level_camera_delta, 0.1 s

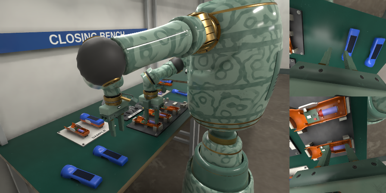R 13 403 755, 0 100 0, 81 0 -59, 45. L -129 363 603, 1 100 -1, -57 0 -82, 37. Base. Camera 452, -2 35 94, 100 5 0

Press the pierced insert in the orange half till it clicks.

R500504500500500500491 L500500500 B500500500
